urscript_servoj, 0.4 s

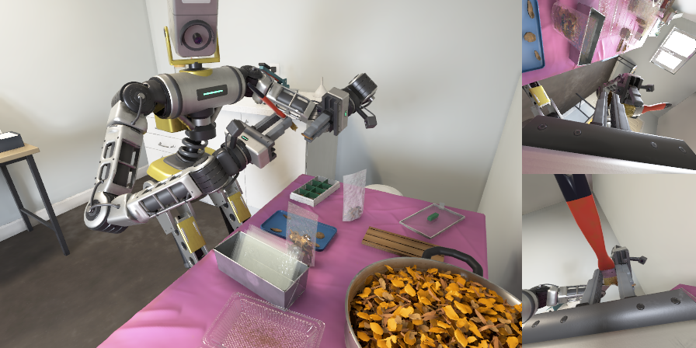R joints 24 36 -21 112 139 -43 -57, 429 -67 342, 16 92 36, 97 -7 -25, 25. L joints 59 26 -38 89 110 -82 57, 458 9 293, -18 -89 -42, 19 -45 87, 8. Torso joints 352. Base. Camera 845 -591 520, -62 66 -42, 74 67 -4
servoj([0.4233, 0.6266, -0.3706, 1.9544, 2.4271, -0.7452, -0.9998]) # right
rq_move(197) # right
servoj([1.0287, 0.4513, -0.6585, 1.5491, 1.9144, -1.4303, 0.9973]) # left
rq_move(237) # left
set_torso([0.352])
set_base([0.000, 0.000, 0.0000])

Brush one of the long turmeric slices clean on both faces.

servoj([0.3702, 0.5864, -0.3785, 1.9433, 2.4054, -0.7621, -1.0561]) # right
rq_move(220) # right
rq_move(238) # left
set_base([0.000, 0.000, -0.0002])
